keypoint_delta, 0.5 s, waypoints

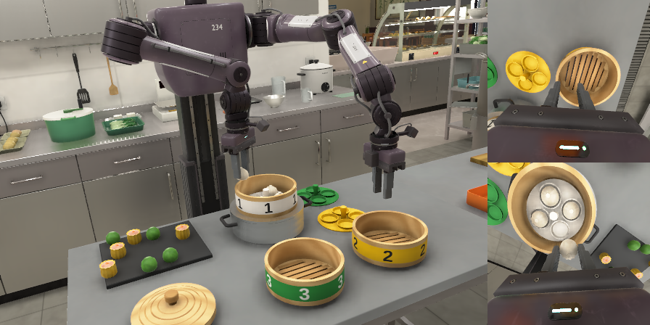R -41 404 1082, -1 100 0, -51 -1 -86, 36. L 324 441 957, 0 100 0, 29 0 -96, 33. Base. Camera 584, -3 33 94, 100 8 0

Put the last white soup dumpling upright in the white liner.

R526563509497499498507500503 L500500500 B500500500
